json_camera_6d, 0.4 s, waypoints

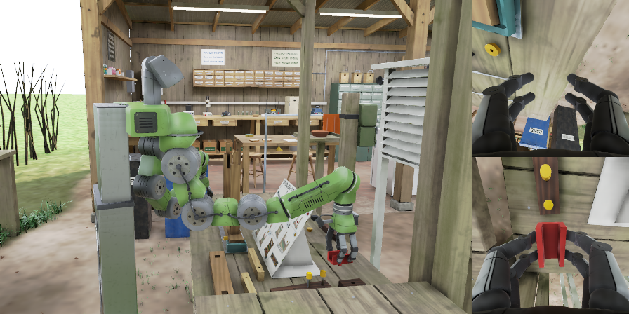R 343 324 1232, 0 98 18, -23 -18 96, 34, tips 18 -24 145, 18 26 146, -18 26 146, -18 -24 145. L -185 227 1975, -2 86 51, -94 16 -31, 52, tips 19 34 146, 18 -34 146, -18 -34 146, -18 34 146. Base. Camera 1364, 1 -98 -18
{"right": {"position": [0.343, 0.324, 1.232], "rotation": [-0.974, 0.043, -0.224, -0.228, -0.178, 0.957], "gripper": 0.034, "thumb": [0.018, -0.024, 0.145], "index": [0.018, 0.026, 0.146], "middle": [-0.018, 0.026, 0.146], "ring": [-0.018, -0.024, 0.145]}, "left": {"position": [-0.185, 0.227, 1.975], "rotation": [0.347, 0.485, -0.803, -0.938, 0.158, -0.309], "gripper": 0.052, "thumb": [0.019, 0.034, 0.146], "index": [0.018, -0.034, 0.146], "middle": [-0.018, -0.034, 0.146], "ring": [-0.018, 0.034, 0.146]}, "base": [0.000, 0.000, 0.000]}

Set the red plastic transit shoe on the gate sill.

{"right": {"position": [0.325, 0.311, 1.222], "rotation": [-0.973, 0.030, -0.227, -0.229, -0.180, 0.957], "gripper": 0.020, "thumb": [0.018, 0.021, 0.116], "index": [0.018, -0.034, 0.097], "middle": [-0.018, -0.034, 0.097], "ring": [-0.018, 0.034, 0.099]}, "left": {"position": [-0.185, 0.228, 1.975], "rotation": [0.347, 0.484, -0.803, -0.938, 0.159, -0.309], "gripper": 0.053, "thumb": [0.019, 0.034, 0.146], "index": [0.018, -0.035, 0.146], "middle": [-0.018, -0.035, 0.146], "ring": [-0.018, 0.034, 0.146]}, "base": [0.000, 0.000, 0.000]}
